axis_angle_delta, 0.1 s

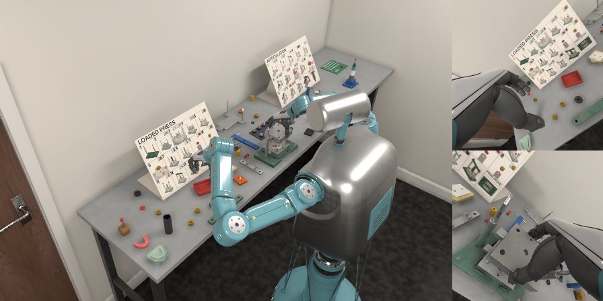R 484 -228 137, 0 0 -100, 100 1 0, 86, tips 15 -1 124, 24 100 126, 6 99 125. L 431 350 296, 0 0 -100, -100 -1 0, 63, tips 15 -7 125, 21 -85 125, 4 -86 125. Base. Camera -404 1161 1388, 51 -57 -64, -75 -66 0

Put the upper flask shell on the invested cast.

right position: 0.1 0.0 -1.5; rotation: 0.14 -0.99 -0.08 0.2; gripper: 7.1; thumb: 0.2 4.5 -0.5; index: -0.1 -2.3 0.2; middle: 0.0 -2.2 -0.1
left position: -0.1 0.0 0.0; gripper: 6.4; thumb: 0.0 -0.1 0.0; index: 0.0 0.0 0.0; middle: 0.0 0.0 0.0
base: 0.0 0.0 0.0
